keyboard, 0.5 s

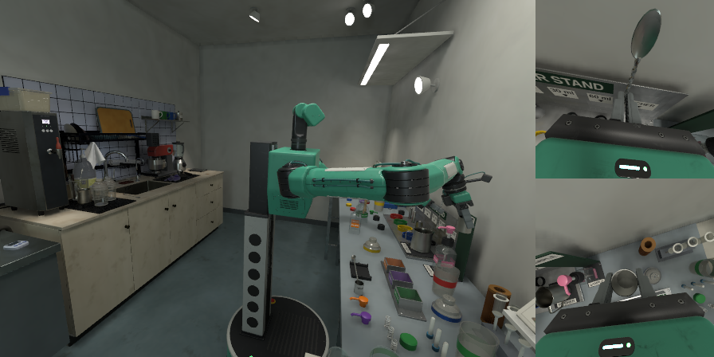R 722 297 799, 39 91 -16, -40 1 -92, 41. L 913 378 1179, 83 50 -22, -27 1 -96, 4. Base. Camera 605, 1 20 98, 100 -4 0

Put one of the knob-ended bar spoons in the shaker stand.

R> x6 L> x4 B 0 77 -0.1
